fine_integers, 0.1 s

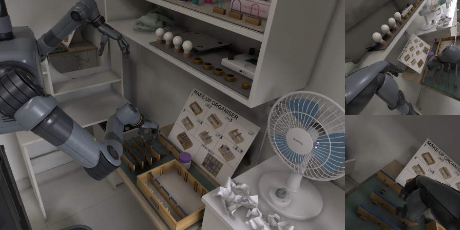R 528 79 870, 6 3 -100, 97 22 7, 24, tips 16 26 123, 25 67 124, 6 67 124, -13 40 67. L 430 302 1213, 0 0 -100, -92 39 0, 96, tips 17 13 122, 29 -106 123, 6 -107 125, -18 -107 121. Base. Camera 179 -910 1669, 36 76 -54, 92 -39 6
52820,7913,87033,19440,24233,942,2413,1638,2625,12317,2532,6671,12420,560,6706,12413,-1308,3997,6657,42986,30180,121344,17348,-26144,2,9600,1694,1268,12195,2906,-10599,12349,560,-10691,12459,-1799,-10701,12100,0,0,0

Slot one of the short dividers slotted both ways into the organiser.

52756,7968,86519,19383,24167,959,1998,1638,3025,12317,2532,6371,12420,560,6306,12413,-1330,4008,6600,42986,30182,121345,17349,-26146,1,9600,1694,1266,12196,2906,-10599,12349,560,-10691,12459,-1799,-10701,12099,-9,-2,-4
